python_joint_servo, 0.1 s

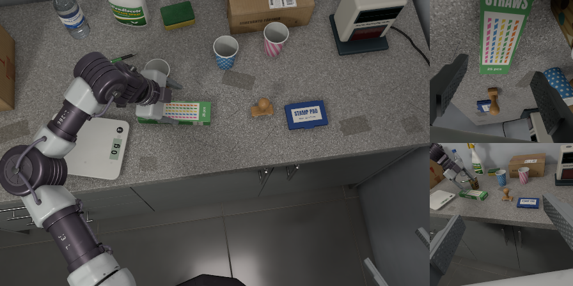R joints 62 51 -15 134 -65 7 -77, 468 -87 307, 42 87 -25, 91 -42 7, 104. L joints 96 78 -81 86 -80 10 39, 512 492 89, 38 -24 -89, 84 50 23, 82. Torso joints 695. Camera 240 150 1080, 24 19 -95, 60 -80 -1
right.servo_j([1.079, 0.887, -0.258, 2.331, -1.141, 0.114, -1.350])
right.gripper.move(0.104)
left.servo_j([1.679, 1.361, -1.407, 1.509, -1.403, 0.181, 0.681])
left.gripper.move(0.082)
torso.move(0.695)

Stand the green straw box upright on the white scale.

right.servo_j([1.080, 0.887, -0.258, 2.330, -1.141, 0.115, -1.349])
left.servo_j([1.741, 1.344, -1.511, 1.469, -1.381, 0.226, 0.742])
